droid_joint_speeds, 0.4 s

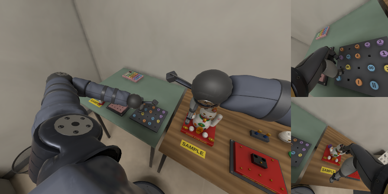R joints 107 5 -90 110 -109 95 -76, 433 85 270, 0 0 -100, 100 0 0, 96, tips 15 -12 123, 21 106 124, 4 106 125, -13 107 122, -28 104 102. L joints 55 80 -83 130 28 -78 103, 423 382 54, 3 1 -100, -77 -64 -3, 12, tips 15 -27 124, 15 -66 125, 6 -43 74, -10 -40 66, -21 -39 60. Torso joints 685. Base. Camera 111 55 601, 53 49 -69, 67 -74 0

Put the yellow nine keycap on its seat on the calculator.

[0.00, 0.00, 0.00, 0.00, 0.00, 0.00, 0.00, 0.00, 0.000, 0.000, 0.000, 0.000, 0.000, 0.000, 0.000, 0.000, 0.000, 0.000, 0.000, 0.000, 0.000, 0.000, 0.000, -0.07, -0.39, 0.03, -0.13, 0.03, -0.57, 0.54, 0.87, 0.000, 0.000, 0.000, 0.000, 0.000, 0.000, 0.000, 0.000, 0.000, 0.000, 0.000, 0.000, 0.000, 0.000, 0.000, 0.000, 0.000, 0.000, 0.000]
